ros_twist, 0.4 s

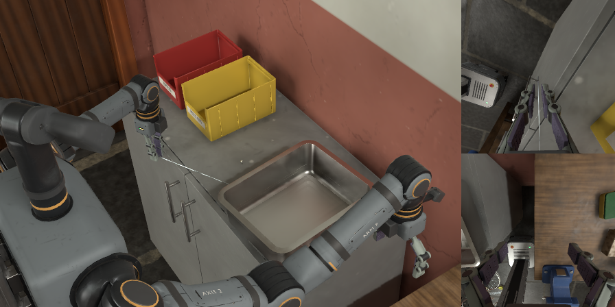R 641 -216 204, 0 0 -100, 0 -100 0, 106. L 451 560 15, 0 -1 -100, 90 44 0, 12. Camera -61 -872 1382, 34 65 -68, 85 -52 -8

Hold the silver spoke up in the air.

right_twist: {linear: {x: 0.000, y: 0.000, z: 0.000}, angular: {x: 0.00, y: 0.00, z: 0.00}}
right_gripper: {position: 0.106}
left_twist: {linear: {x: -0.001, y: 0.000, z: -0.008}, angular: {x: 0.00, y: 0.00, z: 0.00}}
left_gripper: {position: 0.012}
